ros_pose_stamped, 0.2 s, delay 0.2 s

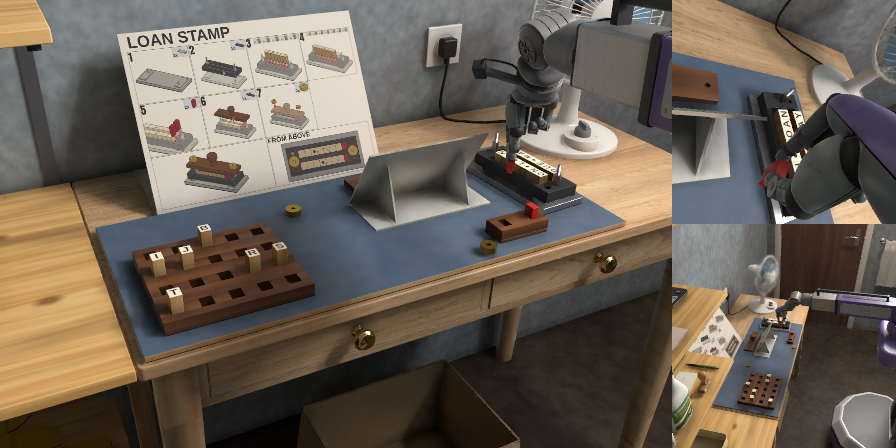R 731 -67 112, -3 6 -100, 83 -55 -6, 0, tips 15 37 121, 16 64 123, 7 32 71, -8 28 65, -17 31 57. Base. Camera -113 588 566, 80 -33 -50, -38 -93 1
pose: {position: {x: 0.7313, y: -0.0674, z: 0.1120}, orientation: {x: -0.882, y: -0.470, z: 0.000, w: 0.035}}
gripper: {position: 0.0000}
thumb: {thumb_x: 0.0153, thumb_y: 0.0366, thumb_z: 0.1214}
index: {index_x: 0.0156, index_y: 0.0644, index_z: 0.1225}
middle: {middle_x: 0.0069, middle_y: 0.0318, middle_z: 0.0706}
ring: {ring_x: -0.0081, ring_y: 0.0284, ring_z: 0.0648}
little: {little_x: -0.0172, little_y: 0.0311, little_z: 0.0566}
base: {forward: 0.0000, left: 0.0000, turn_left: 0.000}

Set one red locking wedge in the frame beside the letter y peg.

pose: {position: {x: 0.7742, y: -0.0974, z: 0.1152}, orientation: {x: -0.946, y: -0.322, z: 0.003, w: 0.047}}
gripper: {position: 0.0006}
thumb: {thumb_x: 0.0162, thumb_y: 0.0500, thumb_z: 0.1162}
index: {index_x: 0.0176, index_y: 0.0511, index_z: 0.1194}
middle: {middle_x: 0.0068, middle_y: 0.0315, middle_z: 0.0711}
ring: {ring_x: -0.0082, ring_y: 0.0286, ring_z: 0.0642}
little: {little_x: -0.0167, little_y: 0.0310, little_z: 0.0576}
base: {forward: 0.0000, left: -0.0001, turn_left: 0.000}
